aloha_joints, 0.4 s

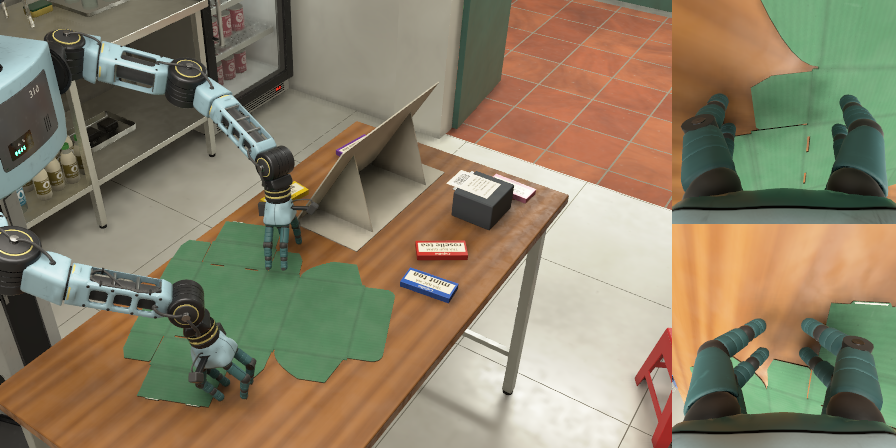R joints 72 30 -94 52 78 -52 -158, 654 -255 804, 32 3 -95, -94 -8 -32, 35, tips 19 -26 131, 19 26 131, -19 26 131, -19 -26 131. L joints 74 24 -96 53 -88 60 -57, 612 154 812, 12 -20 -97, 7 -98 20, 112, tips 19 66 131, 19 -66 131, -19 -66 131, -19 66 131. Torso joints 714. Base. Camera 1140 -1170 1984, -23 76 -61, 96 29 0
[1.290, 0.414, -1.670, 0.927, -1.534, 1.042, -1.000, 1.00, 0.019, 0.066, 0.131, 0.019, -0.066, 0.131, -0.019, -0.066, 0.131, -0.019, 0.066, 0.131, 1.254, 0.524, -1.647, 0.909, 1.363, -0.905, -2.754, 0.32, 0.019, -0.026, 0.131, 0.019, 0.026, 0.131, -0.019, 0.026, 0.131, -0.019, -0.026, 0.131, 0.714, 0.000, 0.000, 0.000]

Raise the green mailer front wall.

[1.285, 0.408, -1.669, 0.912, -1.532, 1.039, -1.009, 1.00, 0.019, 0.066, 0.131, 0.019, -0.066, 0.131, -0.019, -0.066, 0.131, -0.019, 0.066, 0.131, 1.249, 0.518, -1.646, 0.898, 1.364, -0.901, -2.759, 0.32, 0.019, -0.026, 0.131, 0.019, 0.026, 0.131, -0.019, 0.026, 0.131, -0.019, -0.026, 0.131, 0.714, 0.000, 0.000, 0.000]
